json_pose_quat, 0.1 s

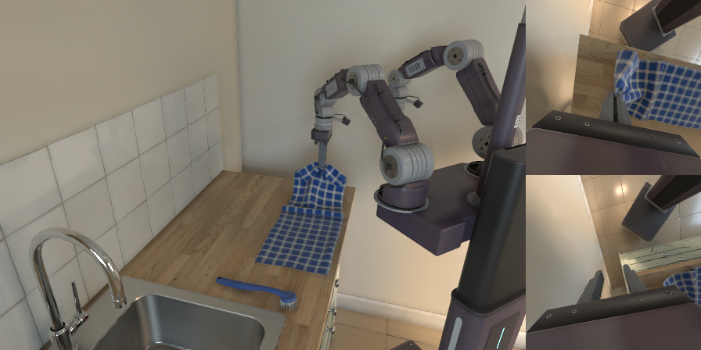R 455 -155 200, 0 -1 -100, -70 71 0, 44. L 511 137 150, -1 0 -100, -71 71 1, 4. Camera -604 945 744, 81 -40 -43, -45 -89 -1
{"right": {"position": [0.455, -0.155, 0.200], "rotation": [0.001, 0.380, -0.925, 0.003], "gripper": 0.044}, "left": {"position": [0.511, 0.137, 0.150], "rotation": [0.006, 0.383, -0.924, -0.005], "gripper": 0.004}}

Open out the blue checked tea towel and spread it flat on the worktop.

{"right": {"position": [0.455, -0.154, 0.200], "rotation": [0.002, 0.380, -0.925, 0.002]}, "left": {"position": [0.540, 0.108, 0.114], "rotation": [-0.004, 0.383, -0.924, 0.008], "gripper": 0.000}}
